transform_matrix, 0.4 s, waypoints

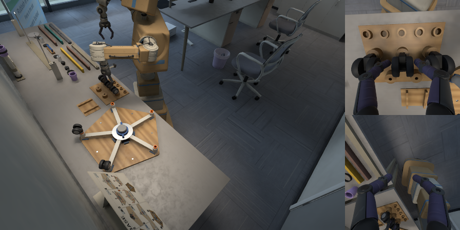R 303 -363 188, 0 0 -100, -100 -9 0, 46, tips 0 -31 146, 0 31 147. L 318 105 72, -5 -3 -100, -51 86 0, 52, tips 0 35 146, 0 -34 146. Base. Camera 194 1295 1067, -22 -61 -76, -97 24 9
right matrix: 0.087 -0.996 -0.002 0.303 -0.996 -0.087 0.003 -0.363 -0.003 0.002 -1.000 0.188; gripper: 0.046; thumb: 0.000 -0.031 0.146; index: 0.000 0.031 0.147
left matrix: -0.859 -0.510 -0.053 0.318 -0.509 0.860 -0.030 0.105 0.061 0.001 -0.998 0.072; gripper: 0.052; thumb: 0.000 0.035 0.146; index: 0.000 -0.034 0.146
base: 0.000 0.000 0.000

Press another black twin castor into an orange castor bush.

right matrix: 0.087 -0.996 -0.002 0.302 -0.996 -0.087 0.001 -0.363 -0.001 0.002 -1.000 0.188
left matrix: -0.859 -0.509 -0.049 0.318 -0.508 0.861 -0.031 0.105 0.058 -0.002 -0.998 0.067; gripper: 0.029; thumb: 0.000 0.028 0.146; index: 0.000 -0.027 0.147
